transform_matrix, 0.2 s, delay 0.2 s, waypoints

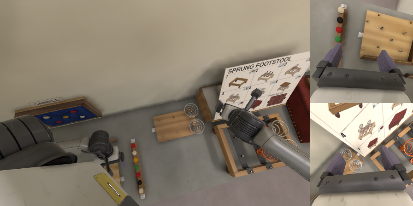R 554 -84 297, 58 21 -79, 34 -94 0, 94. L 36 155 139, -33 -47 -82, -82 57 0, 94. Base. Camera 201 36 872, 26 23 -94, 66 -75 0
right matrix: 0.742 0.344 0.575 0.554 0.272 -0.939 0.211 -0.084 0.613 0.000 -0.790 0.297; gripper: 0.094
left matrix: -0.472 -0.819 -0.325 0.036 -0.672 0.573 -0.470 0.155 0.571 -0.003 -0.821 0.139; gripper: 0.094
base: 0.000 0.000 0.000

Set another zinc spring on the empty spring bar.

right matrix: 0.724 0.400 0.561 0.534 0.317 -0.916 0.244 0.011 0.612 0.002 -0.791 0.283
left matrix: -0.463 -0.827 -0.319 0.036 -0.676 0.563 -0.476 0.155 0.573 -0.005 -0.820 0.139
